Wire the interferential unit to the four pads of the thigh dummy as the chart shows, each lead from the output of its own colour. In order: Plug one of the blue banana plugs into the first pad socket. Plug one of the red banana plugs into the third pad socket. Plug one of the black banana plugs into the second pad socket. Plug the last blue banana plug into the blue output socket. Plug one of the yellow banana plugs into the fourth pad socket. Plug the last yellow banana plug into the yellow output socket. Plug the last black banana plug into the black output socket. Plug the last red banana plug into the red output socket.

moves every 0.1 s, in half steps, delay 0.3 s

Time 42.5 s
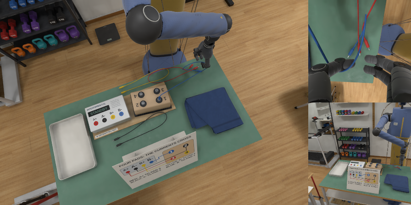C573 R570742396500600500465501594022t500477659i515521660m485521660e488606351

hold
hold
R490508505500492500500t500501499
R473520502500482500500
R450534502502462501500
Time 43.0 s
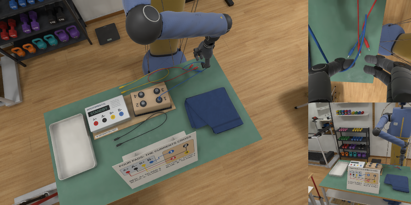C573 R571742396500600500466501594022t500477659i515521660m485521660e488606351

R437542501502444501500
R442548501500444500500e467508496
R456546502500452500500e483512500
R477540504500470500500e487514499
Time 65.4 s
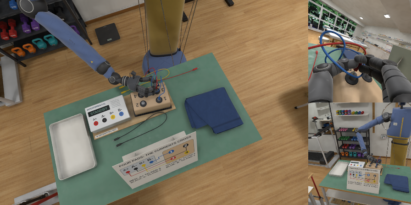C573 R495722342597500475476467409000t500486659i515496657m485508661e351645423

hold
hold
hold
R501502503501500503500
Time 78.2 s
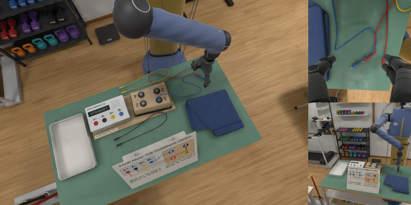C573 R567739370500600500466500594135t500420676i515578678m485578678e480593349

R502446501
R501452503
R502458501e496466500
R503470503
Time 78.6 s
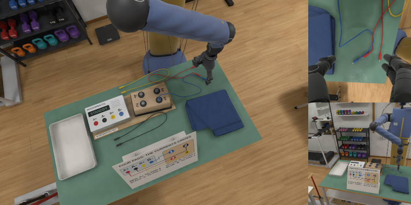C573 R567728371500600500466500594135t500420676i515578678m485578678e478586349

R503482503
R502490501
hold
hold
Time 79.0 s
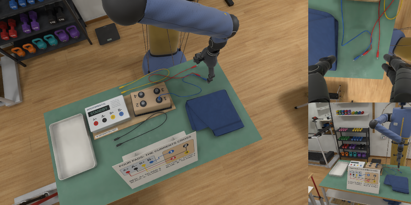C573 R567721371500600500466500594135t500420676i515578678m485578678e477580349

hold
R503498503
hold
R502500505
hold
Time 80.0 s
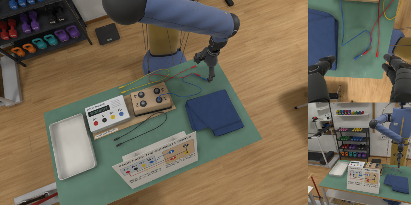C573 R567721371500600500466500594135t500420676i515578678m485578678e477580349

R501504509i500488500m500488500
R501504513i500488500m500488500
R502508516t500504500i500487500m500488500
R502510518500498500500t500504500i500487500m500488500
R501512520t500506500i500488500m500488500
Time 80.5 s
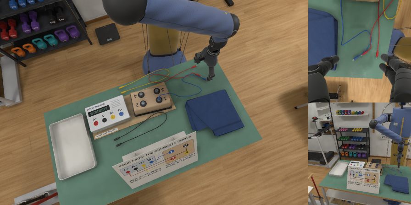C573 R567722372500600500466500594109t500433676i515565678m485566678e478581349

R501512520t500508500i500488496m500488498
R503512520t500509500i500488491m500488493
R503512520t500509500i500487485m500488488
R502512522t500509500i500488486m500487485
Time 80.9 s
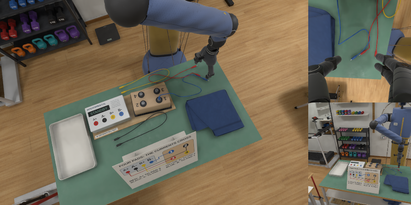C573 R567724375500600500465500594091t500438676i515551678m485552678e479583349

R501512520500498500500t500512493i500489492m500488490
R501512520t500512488i500490497m500489494
R501512520t500512484i500489499m500491498
R503512520t500511488i500494499
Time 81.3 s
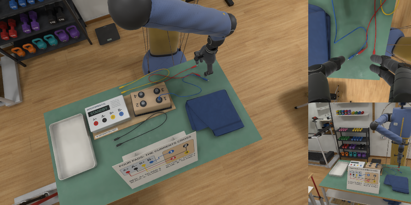C573 R567727379500600500465500594062t500450676i515534662m485535663e480586349

R503512520t500509494i500495500m500495500
R503512520t500506498m500496500
R503512520t500505500
R503512520499498502500t500504500
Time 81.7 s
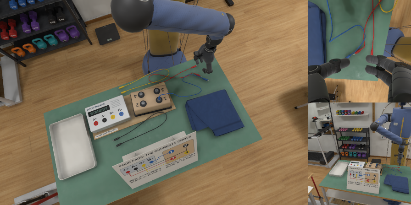C573 R567731383500600500464500593035t500467659i515523660m485525660e482589349

R501512520
R501512520t500504499i500498499m500498499
R501512520t500503500i500500499m500499500e506508500
R501512520i500498499m500498499
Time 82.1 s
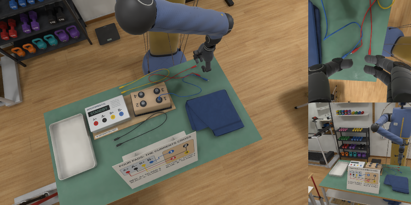C573 R567734387500600500463500593026t500473658i515521660m485521660e484592350

R501512520t500504499i500497499m500496499
R503510520500498500500t500501500i500500501m500499500
R503512520t500501501i500502501m500502501
R503512520t500500501
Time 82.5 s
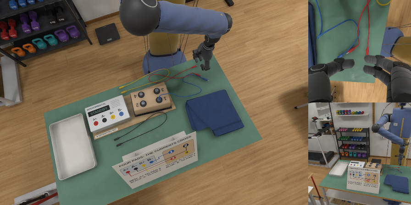C573 R567737390500600500463500593021t500476658i515520659m485520659e486594350

R501512520
R501512520
R502512518
R502510516
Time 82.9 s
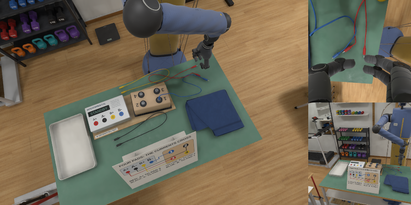C573 R567740395500600500462500593021t500477659i515521660m485521660e488597350

R501508513
R500504511
R501502509
hold
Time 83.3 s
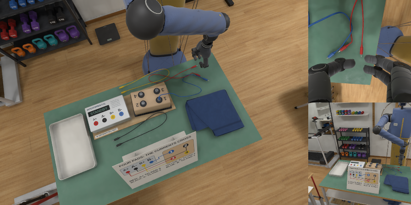C573 R567742397500600500462500593021t500477659i515521660m485521660e489600351

hold
hold
hold
hold
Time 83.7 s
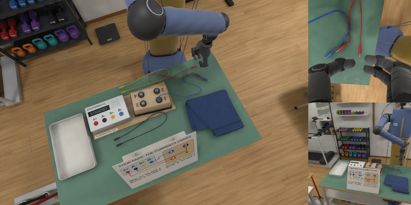C573 R567743398500600500462500593021t500477659i515521660m485521660e490600351

hold
hold
R502498501
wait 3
R492510499500498500500
R483524495
R471540491
R465552486e464532499
R471554491e472530500
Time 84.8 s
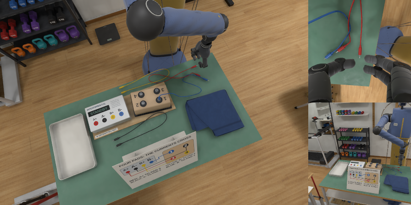C573 R565745398499600500461500592021t500477659i515521660m485521660e488602351

R484544496
R495538502498498499500
R502526501
R503518503
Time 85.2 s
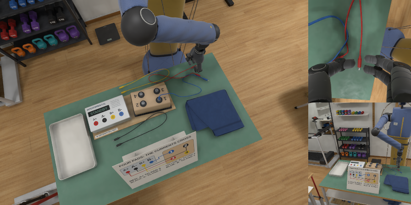C573 R559757395500600500462499592021t500477659i515521660m485521660e484609351

R501510503
hold
hold
hold
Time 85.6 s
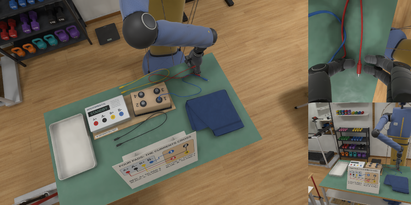C573 R559761395500600500461500592020t500478658i515521660m485521660e484612352

hold
Rt500505500i500496500m500496500
hold
Rt500505500i500496500m500496500
Rt500503501i500496501m500496501
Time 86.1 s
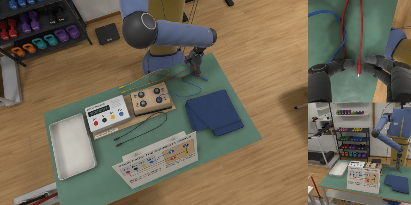C573 R559761395500600500461500592016t500480658i515519660m485519660e484612352

Rt500502501i500496501m500496501
Rt500503501i500496501m500496501
R502502501t500503500i500495500m500495500
Rt500498500i500495500m500501500
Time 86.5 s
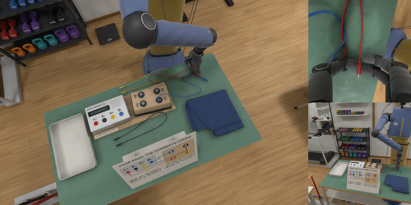C573 R559761395500600500461500592009t500484658i515515660m485515660e483612352

Ri500495500m500501500
Ri500495500
Ri500495500
Ri500495500
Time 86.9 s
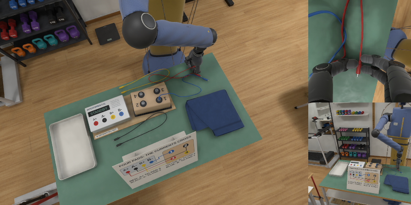C573 R559761395500600500461500592006t500484658i515510660m485514660e483612352

Ri500495500
Rt500504499i500499499m500498499
Rt500510495i500494496m500493496
Rt500516491i500490493m500488494
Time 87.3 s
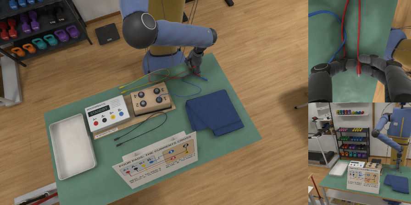C573 R559761395500600500461500592004t500483658i515505660m485514660e484612352

R502498501t500516490i500488492m500486493
R502490501t500514492
R501480503t500513493i500490494m500487494
R501472503t500510495i500492496m500490496
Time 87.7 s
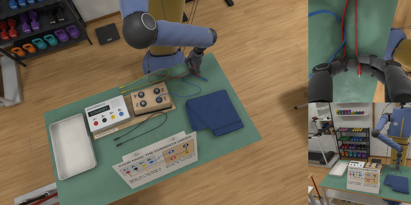C573 R559761395500600500461500592000t500487657i515504658m485513659e483612352

R501466503
R501458503m500489495
R502462501t500511494
hold
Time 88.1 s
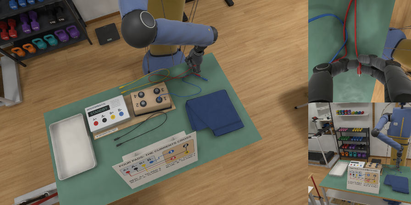C573 R559756395500600500461500592000t500487657i515504659m485514660e483608351

hold
hold
hold
R493480495500502500500e484484496
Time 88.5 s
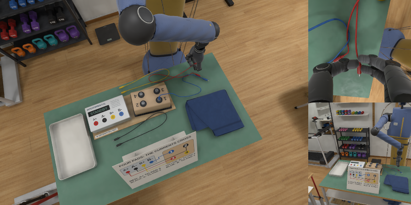C573 R559751395500600500461500592000t500487658i515504659m485514660e482605350

R482460486499508497500e464468492
R472444478497526490500e430458487
R466436476495544485500e403470490
R466440476494558478500i500491495m500488494e384482493
R471452480495564474500t500513492i500489494m500486493
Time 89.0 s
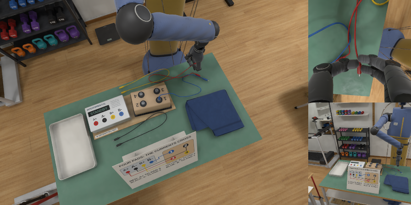C573 R557746393502600499465502594000t500487658i515504659m485514660e475599349

R476464484498566473500t500515491i500488493m500485492
R478464485500564472500t500516490i500488492
R478468485503562471500i500488492m500484492
R476468484505562470500e375526524
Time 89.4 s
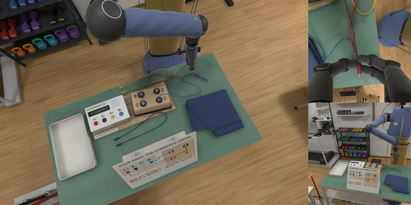C573 R550733387518598490515507599000t500487658i515503659m485513660e451598348

R475470482508560469500e370526531
R475472482509558467500i500487492m500484491e365538542
R475474482511558466500e360546550
R474474483515556463500e355548563
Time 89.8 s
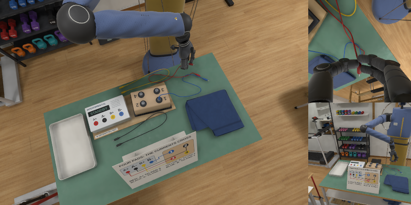C573 R545727383531594483553498585000t500487658i515503659m485513661e427603353

R473476481515556461500e353550573
R473478481517554462500
R474478479520552461500
R474480479521550457500
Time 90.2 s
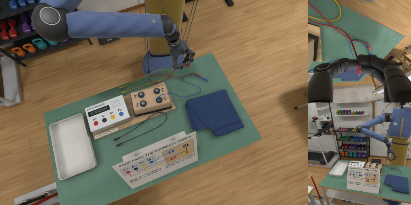C573 R539722379545586475580474554000t500487658i515503659m485513661e400611364

R472482478524548456500e381548601
R470482478524546456500e395540598
R471484476526544455500e406536596
R471488476529542453500e418536594
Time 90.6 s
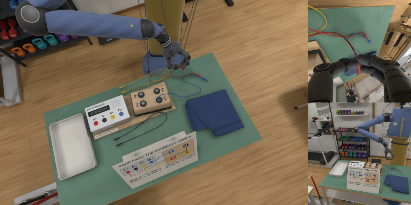C573 R533718374557576468582445515000t500487658i515503659m485513661e376621382

R469488475530540452500e426528589
R468490477532538452500e438522581
R469490475532536450500e447518574
R468492472535534449500e454516568
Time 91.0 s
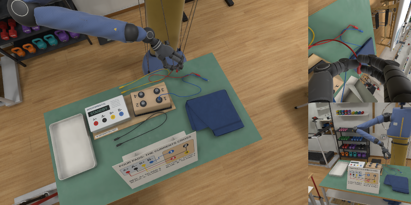C573 R526714367569561461554421472000t500487658i515502659m485513661e360628399

R465494473535530449500e461514560
R467496474537528450500
R468496472538526448500
R466496472539524449500
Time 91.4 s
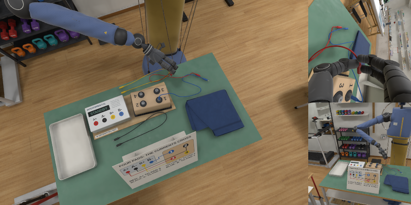C573 R518712361578545456514420442000t500487658i515502659m485513661e351631412

R466498472540520447500
R466498472540518447500e491516529
R464498471542514448500e493514523
R463498468543512446500e496520522
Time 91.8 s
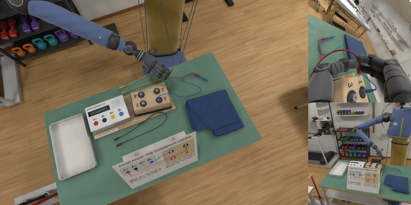C573 R512711355583531453480439424000t500487658i515502659m485513661e347634421

R457498462545510445500
R453502460542506448500
R459516467530504462500
R474532479514502480500
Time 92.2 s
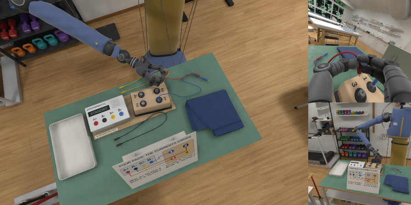C573 R502710347587510451453485413000t500487658i515502659m485513661e346638426

R489534489505502493500
R499526497501502498500t500514492i500491494m500486493
R504512501t500512493i500492495m500488494
R503504503
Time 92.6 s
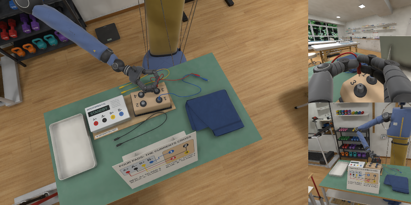C573 R495716342587501451451507413000t500487658i515502659m485513661e348643428

hold
hold
hold
hold
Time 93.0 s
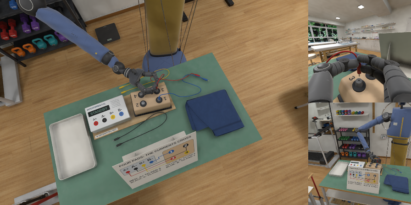C573 R495718342587501451451507413000t500487659i515502659m485513661e348645428

hold
hold
hold
hold
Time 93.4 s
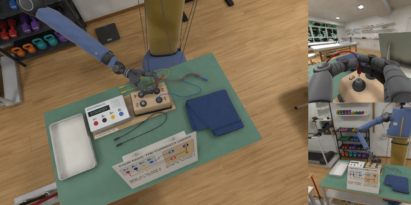C573 R495718341587501451451507413000t500486659i515502659m485512661e348645427

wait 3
Rt500511494i500493496m500490495
hold
Rt500512493
Ri500493496m500492497
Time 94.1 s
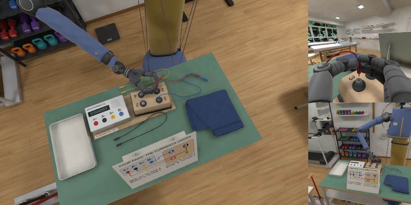C573 R495718342587501451451507413000t500486660i515503660m485511660e348645427

Rt500505497i500497499m500495498
hold
Rt500506497m500495498
hold
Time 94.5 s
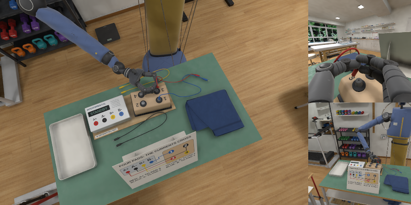C573 R495718341587501451451507413000t500491657i515500658m485508659e348645427

R504494506e500494496
R510484513m500494497
R521476523496500505500
R534474539484498519500
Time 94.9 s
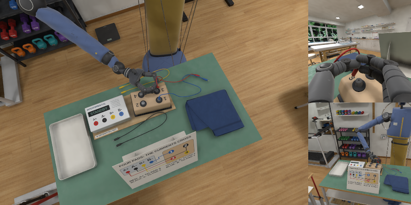C573 R495717342587501451451507413000t500491658i515500659m485508660e348645427

R545478550472496534500
R546486548461494545500t500507495i500496497m500493496
R543496543456492552500t500509494i500494496m500492495e497472481
R540500535455488555500t500511493i500493495m500490494e498470478
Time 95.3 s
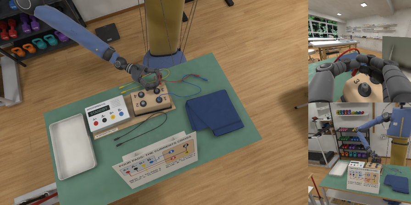C573 R503713350587509451452486413000t500491658i515500659m485508660e347641427

R537500532455484553500t500512492i500492495m500489494e502474477
R534500533457482554500t500513491i500491494m500488493e503474475
R534502533458480552500t500514490i500490493m500487492e507478471
R535502531459476550500m500487492e513480466
